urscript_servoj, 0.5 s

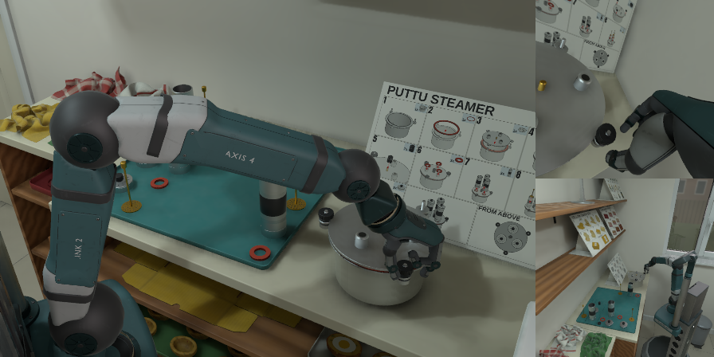R joints 20 5 106 31 0, 558 -169 136, 0 0 -100, 94 -35 0, 20, tips 15 23 124, 15 71 125, 7 43 74. Torso joints 474. Base. Camera 60 -690 781, 35 75 -56, 90 -43 -2
servoj([0.3557, 0.0958, 1.8559, 0.5457, 0.0010])
rq_move(203)
set_thumb([0.015, 0.023, 0.124])
set_index([0.015, 0.071, 0.125])
set_middle([0.007, 0.043, 0.074])
set_torso([0.474])
set_base([0.000, 0.000, 0.0000])

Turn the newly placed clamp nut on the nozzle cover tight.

servoj([0.3389, 0.1316, 1.8131, 0.5537, 0.0002])
rq_move(204)
set_thumb([0.015, 0.022, 0.124])
set_middle([0.007, 0.043, 0.075])
set_base([0.000, 0.000, 0.0001])
